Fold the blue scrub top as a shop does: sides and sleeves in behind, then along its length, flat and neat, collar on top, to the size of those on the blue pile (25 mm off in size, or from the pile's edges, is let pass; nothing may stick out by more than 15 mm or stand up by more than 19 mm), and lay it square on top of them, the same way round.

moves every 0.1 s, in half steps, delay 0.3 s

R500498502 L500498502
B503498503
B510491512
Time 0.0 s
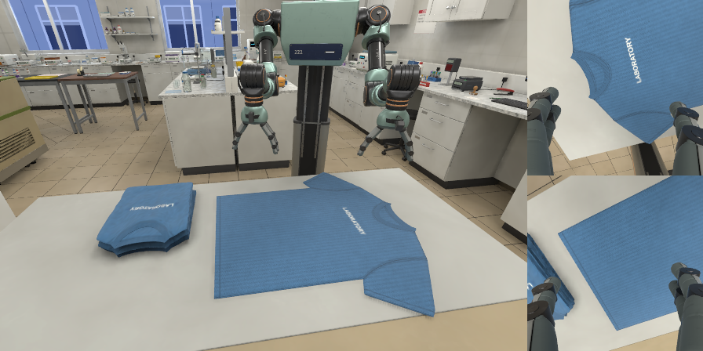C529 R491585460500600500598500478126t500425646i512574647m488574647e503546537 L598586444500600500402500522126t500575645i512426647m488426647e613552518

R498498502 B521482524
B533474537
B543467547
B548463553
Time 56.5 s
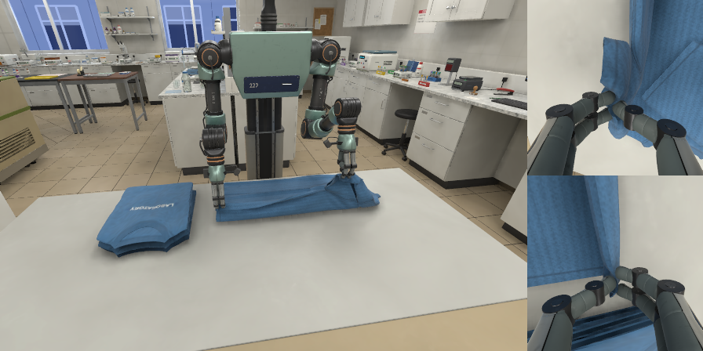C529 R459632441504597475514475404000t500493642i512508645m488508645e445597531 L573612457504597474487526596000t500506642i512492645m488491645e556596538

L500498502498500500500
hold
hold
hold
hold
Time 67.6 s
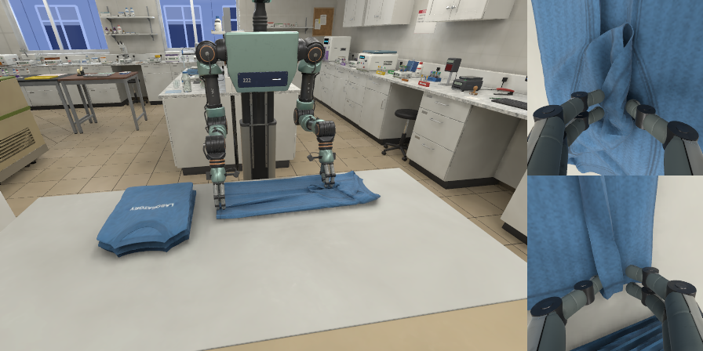C529 R456644457505593463513463408025t500478645i512521647m488521647e442596558 L567643494505593463487537592026t500522646i512479647m488479647e552596594

hold
Rt500497500i500503500m500503500 Lt500503500i500497500m500497500
Rt500497500i500503500m500504500 L500496502t500504500i500496500m500496500
Rm500503500 Lt500503500i500497500
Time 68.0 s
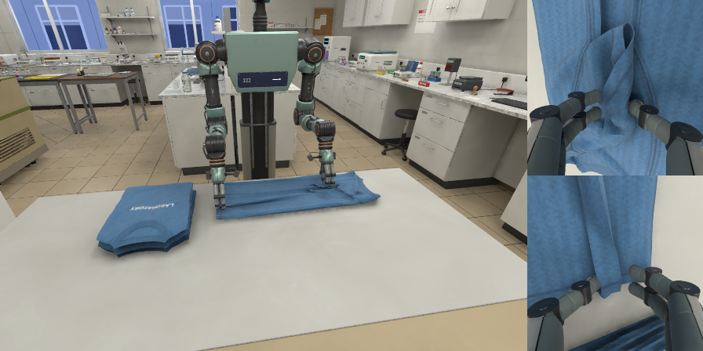C529 R456644457505593463513463408033t500474645i512525647m488524647e442596558 L567642494505593463487537592033t500525646i512476647m488476647e552596594

hold
hold
hold
R500496500 L500496502
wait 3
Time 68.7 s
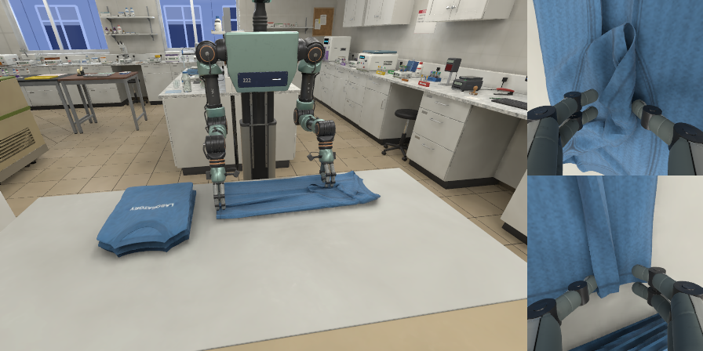C529 R456644457505593463513463408039t500471645i512528647m488528647e442596558 L567642494505593463487537592040t500528646i512472647m488472647e552596594

hold
R500498502504500501500 L502498500504500501500
R500498502510500502500 L502498500510500502500
R502498500520500504500 L502498498520500502500
R502498500526500503500 L500498498526500503500
R502496498530500504500 L501496496530500504500
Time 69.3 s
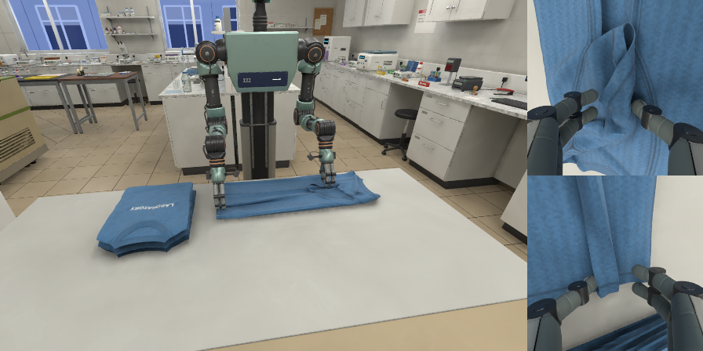C529 R456644457505593464513463408039t500471645i512528647m488528647e442596557 L567642494505593464487537592040t500529646i512472647m488472647e552596593

R500496500530500504500 L502496498532500504500
R502494500532500504500 L502496500532500504500
R502496502532500504500 L502496500530500504500
R502496500532500504500 L502496500530500504500
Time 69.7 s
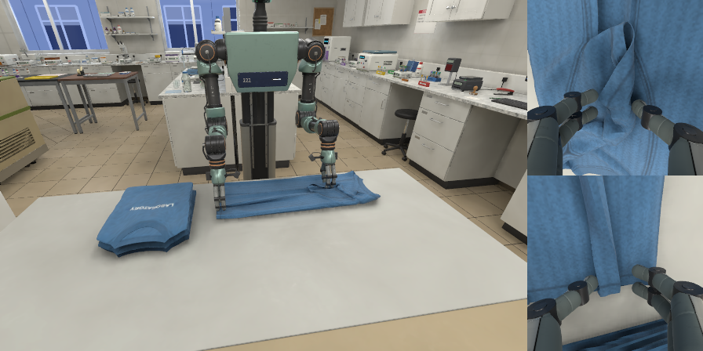C529 R456644458503598479514479403039t500471645i512528647m488528647e443595548 L567642493503598479486521597040t500529646i512472647m488472647e554597583

R500496502528500504500 L502496498528500504500
R500496502522500502500 L500498498524500505500
R500496502516500503500 L500496500516500503500
R501498504508500502500 L499496506508500502500
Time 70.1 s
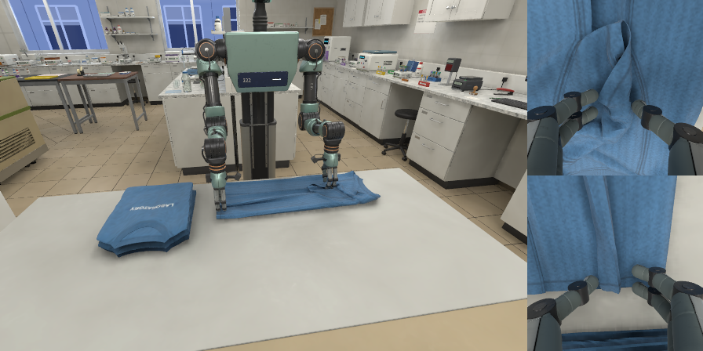C529 R457644458500600502514502401039t500471645i512528647m488528647e445591536 L568642494500600501486499599040t500529646i512472647m488472647e556596571

R500498508 L500498512
R499498514 L499500516
R496498518 L498500520
R498500520 L497500524
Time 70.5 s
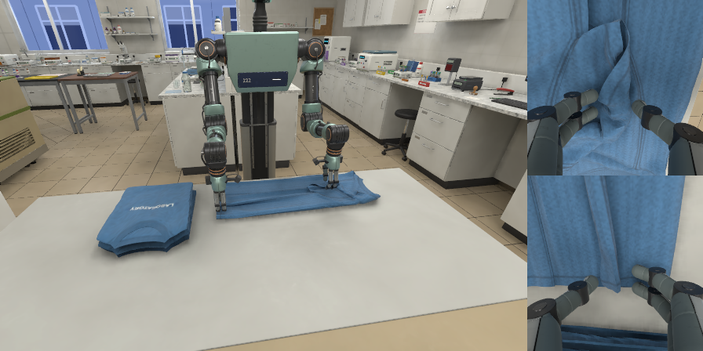C529 R457643458498599514514514402039t500471645i512528647m488528647e446588529 L568641494498599514486486598040t500529646i512472647m488472647e558595564

R498500522 L498498528
R497498524 L500498533
R495498524 L500500533
R495500524 L498500532
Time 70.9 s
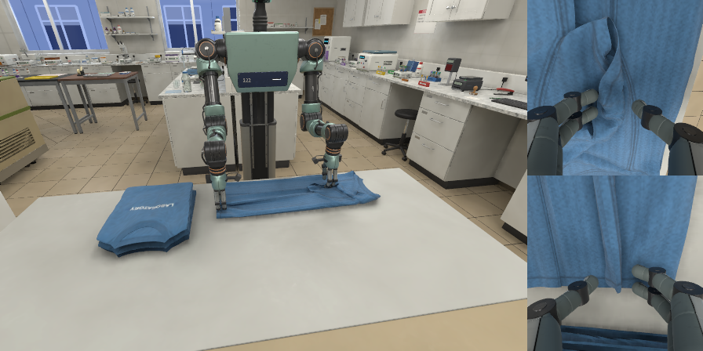C529 R456643461498599514514514402039t500471645i512528647m488528647e445589532 L568642497498599514486486598040t500529646i512472647m488472647e558595567

R497500526 L498500530
R497500526 L500500533
R497500524 L500500533
R495500524 L500500533
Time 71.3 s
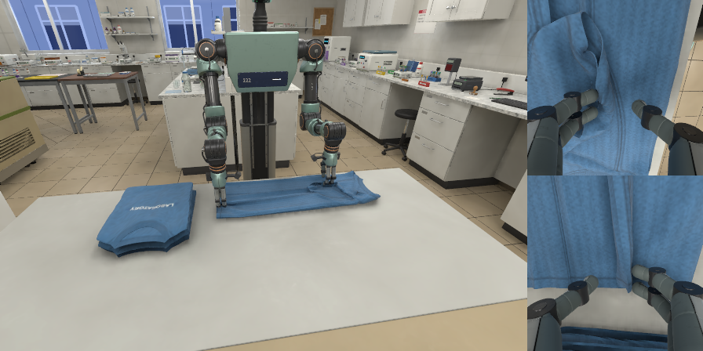C529 R456643465498599513514514402039t500471645i512528647m488528647e445591536 L568642503498599513486486598040t500529646i512472647m488472647e558596573

R495500525 L498500532
R495498524 L498500530
R497498524 L498498530
R498500522 L498500528
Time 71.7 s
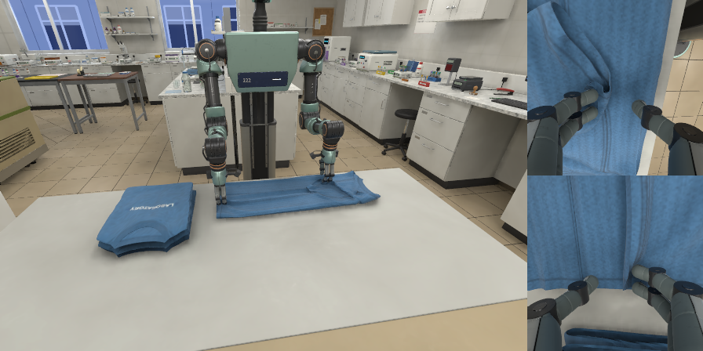C529 R455644470498599514514514402039t500471645i512528647m488528647e444593541 L567642510498599514486486598040t500529646i512472647m488472647e558597580

R498500520 L499500524
R497498514 L499500516
R498498510 L500498510
L499498506
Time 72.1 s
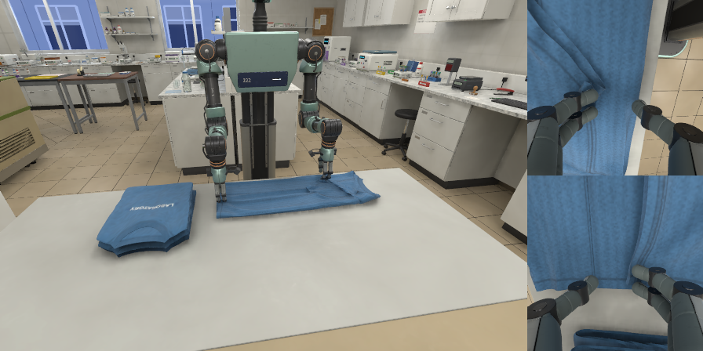C529 R455644475498599513514514402039t500471645i512528647m488528647e444594545 L567642515498599513486486598040t500529646i512472647m488472647e558597585

hold
hold
hold
hold
